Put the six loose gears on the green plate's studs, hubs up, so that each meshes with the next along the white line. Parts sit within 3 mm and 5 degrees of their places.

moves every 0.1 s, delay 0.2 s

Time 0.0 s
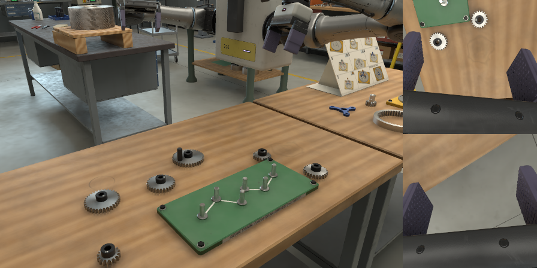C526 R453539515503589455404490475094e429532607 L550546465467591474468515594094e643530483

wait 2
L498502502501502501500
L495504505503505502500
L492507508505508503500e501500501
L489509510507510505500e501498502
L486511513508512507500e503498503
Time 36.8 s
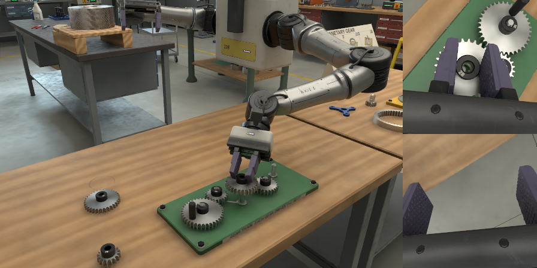C526 R453539515503589455404490475094e429532607 L521603402467557425409500541027e611559465

hold
hold
L499500500
L499502499
L499504499
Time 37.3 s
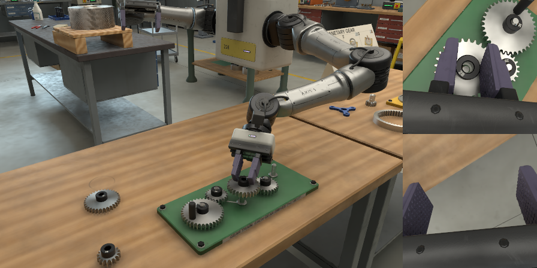C526 R453539515503589455404490475094e429532607 L521604402467557425408500540027e611559465

L499505500
L500505500
L500505500
L500505500
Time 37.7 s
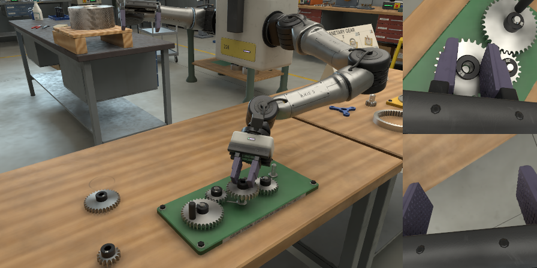C526 R453539515503589455404490475094e429532607 L521606402467557425408500540027e610560465

L500505500
L500505500
L500505500
L500505500
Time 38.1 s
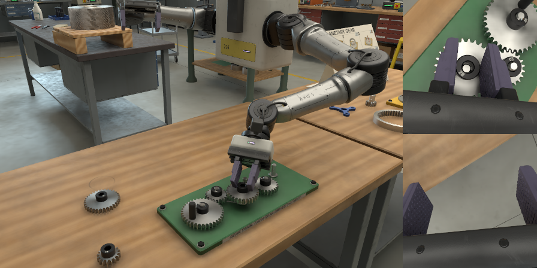C526 R453539515503589455404490475094e429532607 L521608402467557425408500540027e610561465

L500505500
L500505500
L500505499
L500505499
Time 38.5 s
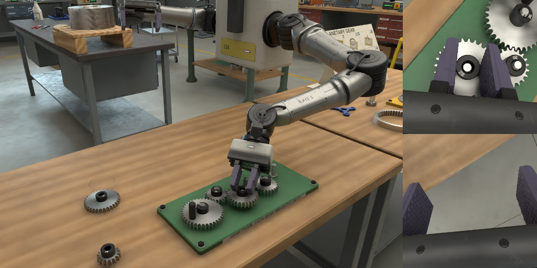C526 R453539515503589455404490475094e429532607 L521611402467557425408500540027e610561465

L500504500
L500502500
hold
hold
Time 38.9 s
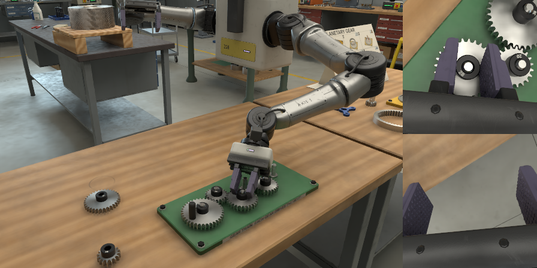C526 R453539515503589455404490475094e429532607 L521613402467557425408500540027e609562465

L500500500
L500499500500500500511
hold
hold
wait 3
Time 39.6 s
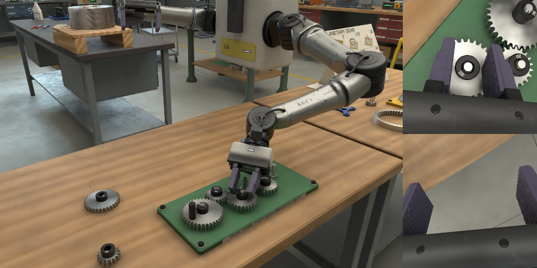C526 R453539515503589455404490475094e429532607 L521612402467557425408500540038e609562465

L500499500
L500492500
L500483500
L501475499
L500471499500500500518
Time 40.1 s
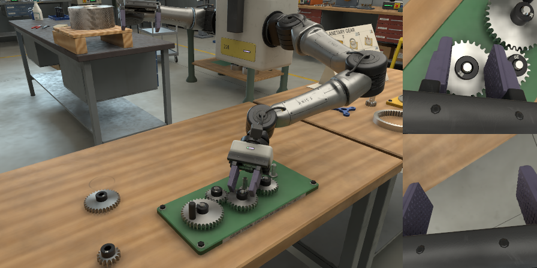C526 R453539515503589455404490475094e429532607 L521610402467557425408500540038e609562465

L499474500
L500482500
L500491500
hold
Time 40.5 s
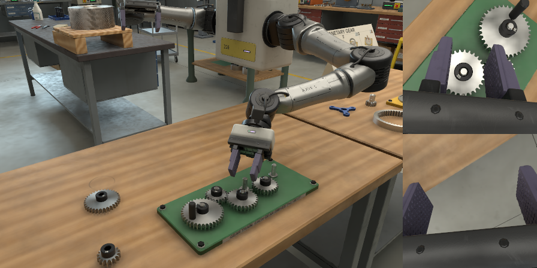C526 R453539515503589455404490475094e429532607 L521600401467557425408500540039e611559465

hold
hold
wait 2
B501500496
B506500484
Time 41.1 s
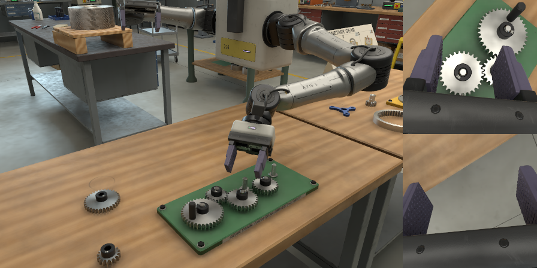C526 R453539515503589455404490475094e429532607 L521598401467557425408500540056e611558465

B512500467
B519500450
B523501438
B526502431
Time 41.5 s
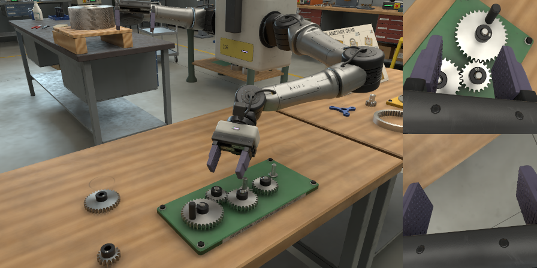C526 R446539520500589455402490481094e428532611 L507598402463557427411500546056e604558461

B526503431
B524504436
B519505446
B514504460
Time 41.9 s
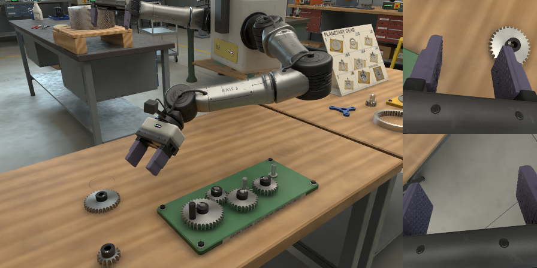C526 R422539536491589455400490500094e423532629 L459598409449557436422500562056e567558448

B508502477
hold
hold
hold
